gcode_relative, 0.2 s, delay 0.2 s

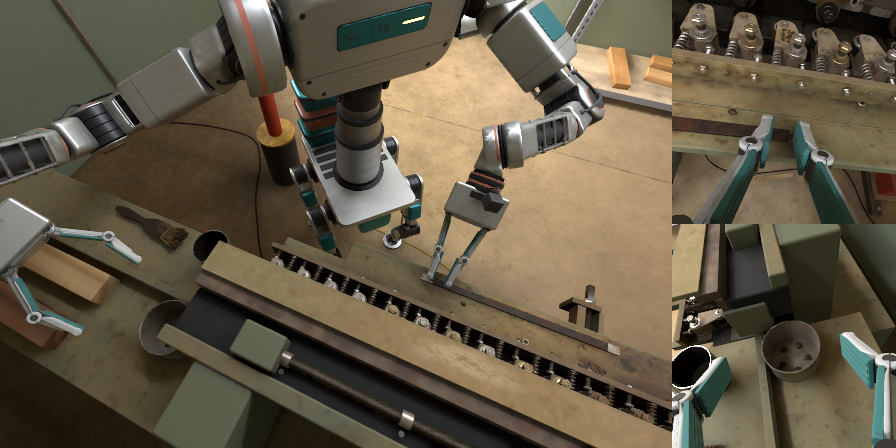R 477 -633 156, 56 52 -64, 68 -73 0, 116. L 612 -69 26, 50 -58 -64, -76 -65 0, 24. Camera 770 -329 662, -47 14 -87, 35 93 -4

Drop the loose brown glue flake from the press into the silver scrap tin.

T1 G91 G1 X0.0 Y0.1 Z0.0
T2 G91 G1 X2.0 Y-1.5 Z-6.3 A0.0 B0.0 C0.0 S23.7
